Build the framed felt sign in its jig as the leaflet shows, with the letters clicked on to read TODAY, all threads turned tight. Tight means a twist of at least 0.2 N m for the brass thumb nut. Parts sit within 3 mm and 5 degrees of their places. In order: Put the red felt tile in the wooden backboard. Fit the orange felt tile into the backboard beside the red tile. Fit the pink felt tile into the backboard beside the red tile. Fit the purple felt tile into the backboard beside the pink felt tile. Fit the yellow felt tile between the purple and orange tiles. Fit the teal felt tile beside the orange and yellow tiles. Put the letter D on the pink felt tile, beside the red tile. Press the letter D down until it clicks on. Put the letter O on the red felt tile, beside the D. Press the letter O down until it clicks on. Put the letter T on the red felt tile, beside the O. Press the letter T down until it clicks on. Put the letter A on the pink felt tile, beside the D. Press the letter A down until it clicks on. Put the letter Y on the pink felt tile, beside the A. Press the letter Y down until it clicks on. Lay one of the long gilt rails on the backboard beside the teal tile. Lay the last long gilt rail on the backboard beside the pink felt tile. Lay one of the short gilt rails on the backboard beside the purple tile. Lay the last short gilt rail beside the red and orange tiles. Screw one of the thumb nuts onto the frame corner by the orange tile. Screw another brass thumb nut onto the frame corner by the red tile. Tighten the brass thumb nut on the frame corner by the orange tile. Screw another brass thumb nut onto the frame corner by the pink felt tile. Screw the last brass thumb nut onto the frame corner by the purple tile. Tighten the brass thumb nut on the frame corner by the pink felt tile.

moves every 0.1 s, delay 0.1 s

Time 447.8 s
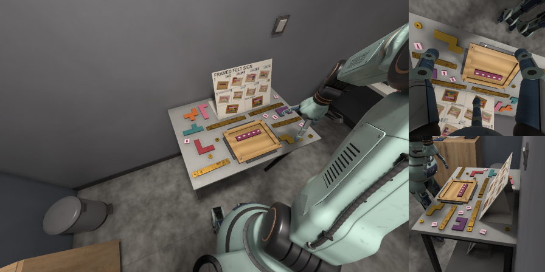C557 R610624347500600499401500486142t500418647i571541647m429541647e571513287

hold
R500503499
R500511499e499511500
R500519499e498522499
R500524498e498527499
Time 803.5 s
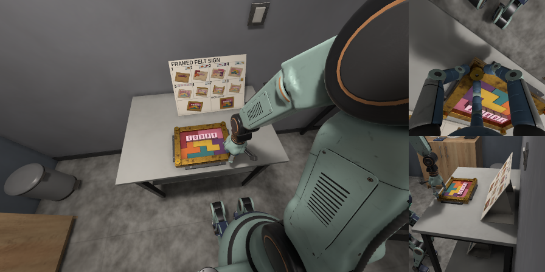C557 R535649321500600500408500460031t500476646i520511647m480512647e546510280

R500501500500442500500
R500501500500446499500
R500500500500466499500
R500500500500489500500
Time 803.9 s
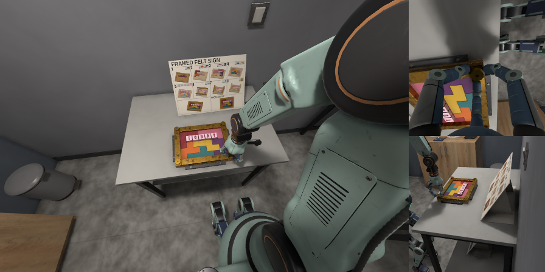C557 R535649321500600500455500411030t500476646i520511647m480511646e546511280

hold
hold
hold
R500499500
hold
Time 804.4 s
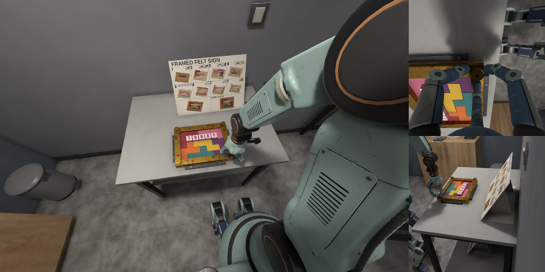C557 R535649321500600500459500409031t500476646i520511647m480512647e546510280

R500500500
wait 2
R500500500500505500500t500505500i495497500m505497500
R500500500500510500500t500511500i491495500m510494500
R500500500500511500500t500505500i497499499m503498499
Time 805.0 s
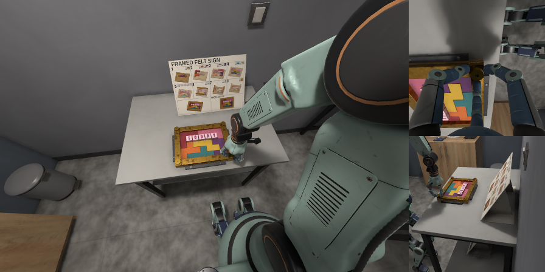C557 R535649321500600500456500410029t500477646i519511647m481511647e546510280

R500500500500513500500t500505497i490495495m509495495
R500501500500524500500t500514491i478488486m521488486
R500500500500535500500t500523486i469483477m530482477
R500499500500542500500t500524485i468483475m531481475
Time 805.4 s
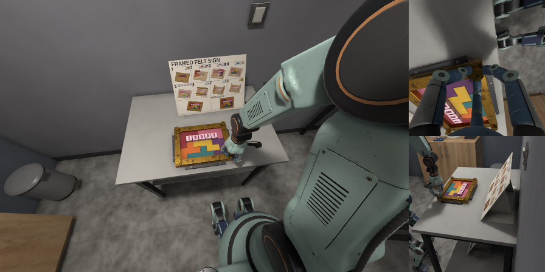C557 R535649321500600500435500424020t500482646i516509646m485509646e546511280

R500499500500547500500
R500499500500549501500
R500499500500549501500m530481476
R500499500500549500500
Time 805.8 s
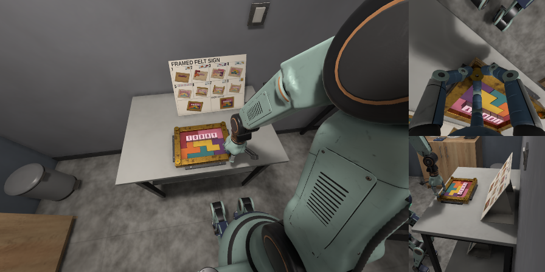C557 R535650321500600500401500483019t500483645i516508646m486509645e546511280

R500499500500549500500
R500499500500549500500
R500499500500549500500
R500499500500549500500
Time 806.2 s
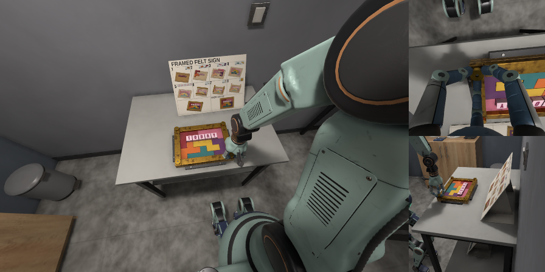C557 R535650321500600500422500562019t500483645i516508646m486509645e546511280

R500499500500550501500
R500499500500549501500
R500498501500550500500
R499498500500550500500
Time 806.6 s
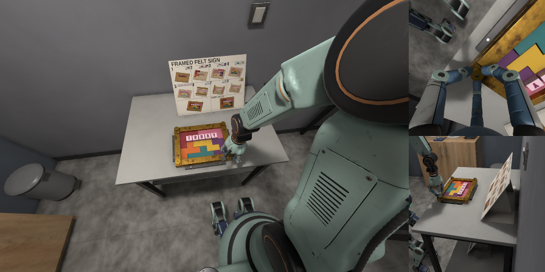C557 R535650321500600500476500597019t500483645i516508646m486509645e546511280

R499499500500549501500
R500499500500550501500
R500499501500547500500
R500498500500536500500i467485475m529480476
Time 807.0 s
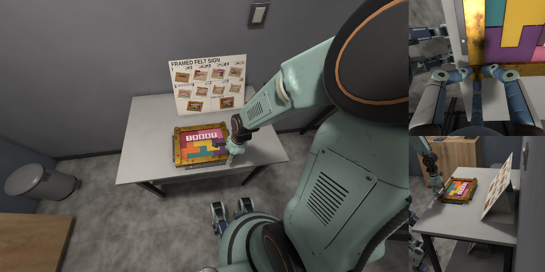C557 R535650321500600500550500587019t500483645i516508646m486509645e546511280

R500498500500525500500
R500499500500519500500
R500499500500518500500
R500499500500517500500
